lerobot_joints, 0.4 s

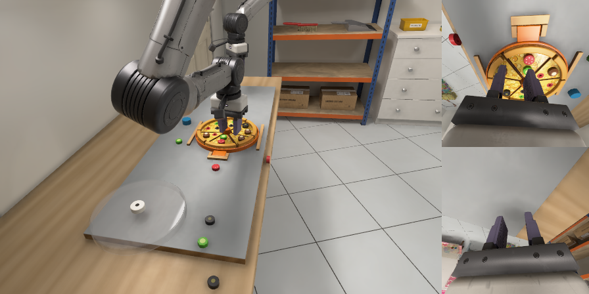R joints -5 69 -51 126 35 -65 19, 208 -341 127, -1 0 -100, 64 -77 0, 35. L joints 25 32 -103 121 18 -85 0, 130 87 82, 0 0 -100, 99 -17 0, 35. Torso joints 581. Base. Camera -70 800 495, 26 -80 -54, -96 -27 -6
{"right_j1.pos": -4.8, "right_j2.pos": 69.0, "right_j3.pos": -51.5, "right_j4.pos": 125.9, "right_j5.pos": 34.8, "right_j6.pos": -65.1, "right_j7.pos": 18.5, "right_grip.pos": 37, "left_j1.pos": 25.1, "left_j2.pos": 31.8, "left_j3.pos": -102.8, "left_j4.pos": 120.7, "left_j5.pos": 18.0, "left_j6.pos": -85.0, "left_j7.pos": 0.0, "left_grip.pos": 37, "t1.pos": 581.0, "forward.pos": 0.0, "left.pos": 0.0, "turn_left.pos": 0.0}

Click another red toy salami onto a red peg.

{"right_j1.pos": -4.9, "right_j2.pos": 69.0, "right_j3.pos": -51.5, "right_j4.pos": 125.9, "right_j5.pos": 34.8, "right_j6.pos": -65.1, "right_j7.pos": 18.5, "right_grip.pos": 37, "left_j1.pos": 10.0, "left_j2.pos": 35.3, "left_j3.pos": -93.5, "left_j4.pos": 123.1, "left_j5.pos": 8.0, "left_j6.pos": -87.4, "left_j7.pos": 30.2, "left_grip.pos": 37, "t1.pos": 581.1, "forward.pos": 0.0, "left.pos": 0.1, "turn_left.pos": 0.0}
